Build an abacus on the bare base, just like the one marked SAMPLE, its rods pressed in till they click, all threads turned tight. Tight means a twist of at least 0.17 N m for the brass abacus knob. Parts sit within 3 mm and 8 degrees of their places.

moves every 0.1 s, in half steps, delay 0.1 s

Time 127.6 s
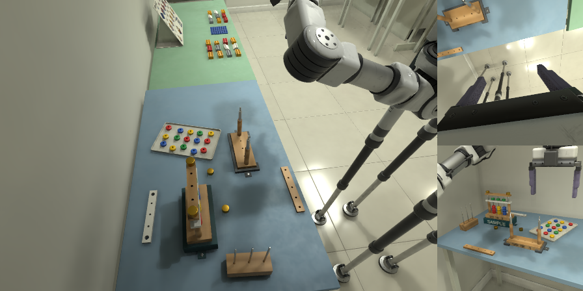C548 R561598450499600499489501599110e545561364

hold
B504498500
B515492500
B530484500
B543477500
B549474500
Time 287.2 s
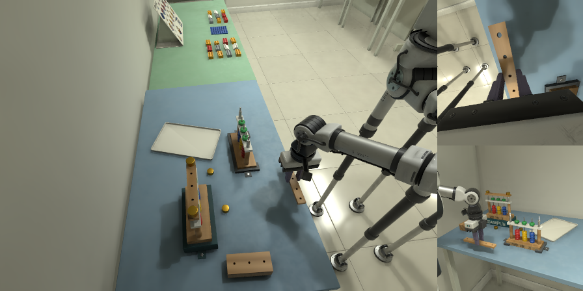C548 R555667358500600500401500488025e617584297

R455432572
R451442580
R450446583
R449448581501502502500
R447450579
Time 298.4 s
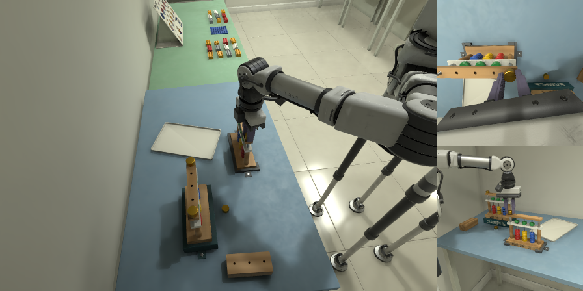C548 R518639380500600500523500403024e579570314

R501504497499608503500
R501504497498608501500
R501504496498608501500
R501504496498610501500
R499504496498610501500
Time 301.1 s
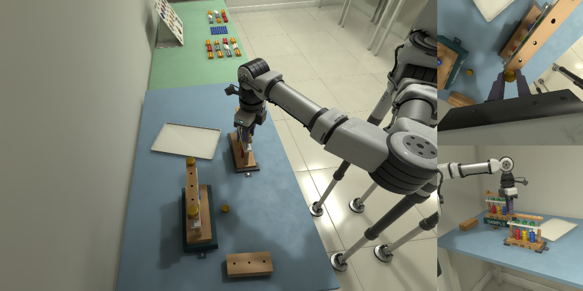C548 R518639379500600501556499583024e578586311

hold
hold
R500500500500492500500
R500500500500454500500
R500500500499412498500e500496500
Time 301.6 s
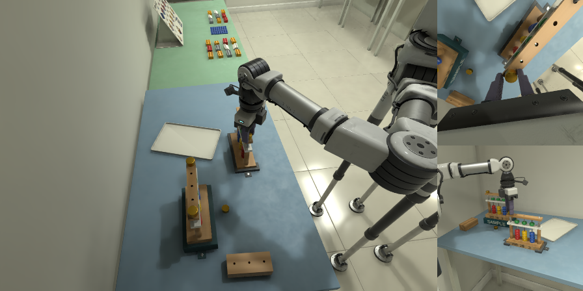C548 R518639379500600501551499586031e578586311

R500500500499388498500
R500500500501384497500
R500500500501384497500
R500500500501384497500
R498500501499382498500
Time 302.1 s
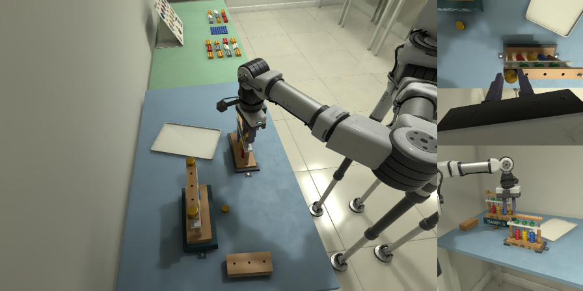C548 R518639379500600501456499590031e579583311

R500500500499382498500
R500500500499384498500e502492499
R500500500502384499500
R500500500502384499500
R500500500499384498500
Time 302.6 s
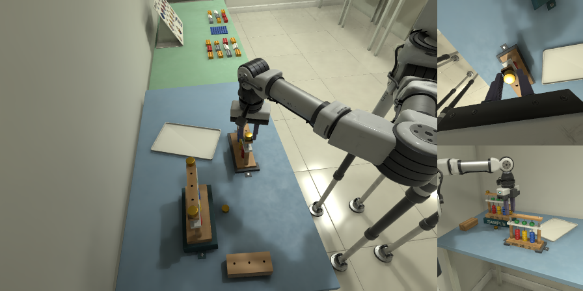C548 R518639379500600501400500507031e579580312

R500500500499384498500
R500500500501384497500
R500500500501384497500
R500500500499382498500
R500500500499382498500
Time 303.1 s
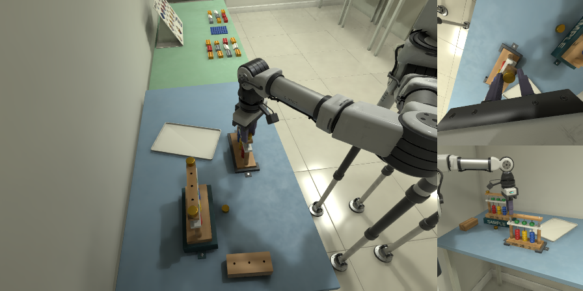C548 R518640379500600501444501417031e579575313

R500500500502384499500
R500500500500384500500
R500500500499384498500e502480506
R500500500501384497500
R500500500501384497500
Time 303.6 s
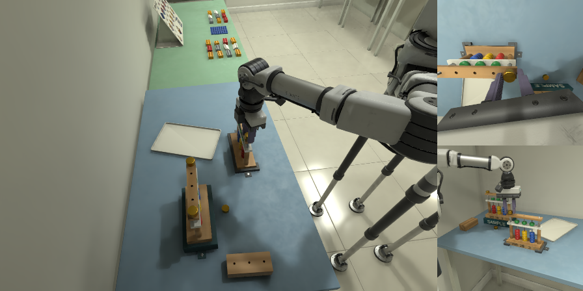C548 R518640379500600500543500410031e580568314

R500498500499384498500
R500498500499384498500e498500501
R500500500499384498500e499510496
R500502500501390497500
R500500500500430500500
